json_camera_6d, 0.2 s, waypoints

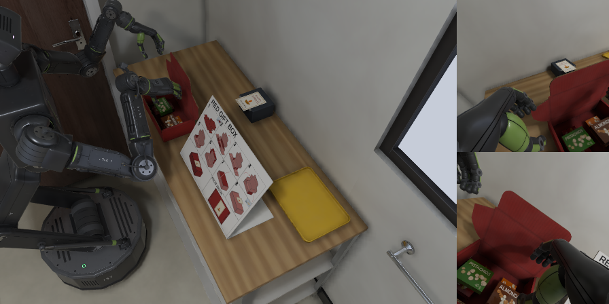R -243 -215 1429, 9 44 90, 84 -52 17, 65, tips 15 6 124, 21 86 125, 4 86 125, -12 86 122, -27 88 109. L -315 -412 1519, 17 86 48, -89 35 -30, 48, tips 15 -15 124, 21 -78 126, 4 -79 125, -12 -79 122, -27 -81 109. Base. Camera 1188, 3 -61 -79
{"right": {"position": [-0.243, -0.215, 1.429], "rotation": [-0.538, -0.735, 0.412, 0.838, -0.519, 0.168], "gripper": 0.065, "thumb": [0.015, 0.006, 0.124], "index": [0.021, 0.086, 0.125], "middle": [0.004, 0.086, 0.125], "ring": [-0.012, 0.086, 0.122], "little": [-0.027, 0.088, 0.109]}, "left": {"position": [-0.315, -0.412, 1.519], "rotation": [0.424, 0.374, -0.825, -0.889, 0.346, -0.301], "gripper": 0.048, "thumb": [0.015, -0.015, 0.124], "index": [0.021, -0.078, 0.126], "middle": [0.004, -0.079, 0.125], "ring": [-0.012, -0.079, 0.122], "little": [-0.027, -0.081, 0.109]}, "base": [0.000, 0.000, 0.000]}

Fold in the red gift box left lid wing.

{"right": {"position": [-0.237, -0.257, 1.395], "rotation": [-0.572, -0.755, 0.321, 0.816, -0.563, 0.130], "gripper": 0.043, "thumb": [0.015, 0.018, 0.124], "index": [0.021, 0.073, 0.125], "middle": [0.004, 0.074, 0.125], "ring": [-0.012, 0.074, 0.122], "little": [-0.027, 0.077, 0.109]}, "left": {"position": [-0.314, -0.412, 1.519], "rotation": [0.424, 0.373, -0.825, -0.889, 0.346, -0.300], "gripper": 0.048, "thumb": [0.015, -0.015, 0.124], "index": [0.021, -0.079, 0.126], "middle": [0.004, -0.078, 0.125], "ring": [-0.012, -0.079, 0.122], "little": [-0.028, -0.081, 0.109]}, "base": [0.000, 0.000, 0.000]}
